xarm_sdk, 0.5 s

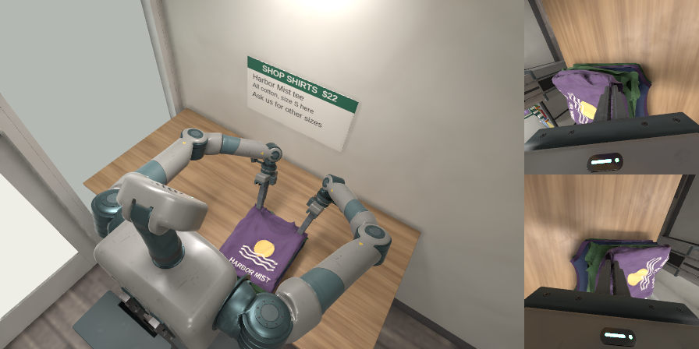R 576 -117 141, -51 14 -85, -86 0 51, 6. L 576 102 141, -51 -14 -85, 86 -1 -51, 5. Base. Camera -72 -304 1319, 53 33 -78, 57 -82 4
right.set_servo_cartesian([575.9, -117.2, 141.0, 149.0, 6.9, -94.2])
right.set_gripper_position(40)
left.set_servo_cartesian([576.4, 102.0, 141.5, -149.0, 6.8, 93.8])
left.set_gripper_position(33)
base.move(0.0, 0.0, 0.0)

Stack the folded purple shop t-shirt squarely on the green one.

right.set_servo_cartesian([590.6, -115.7, 113.1, 142.1, 6.4, -95.0])
right.set_gripper_position(39)
left.set_servo_cartesian([592.0, 103.4, 113.4, -142.5, 6.1, 94.4])
left.set_gripper_position(0)
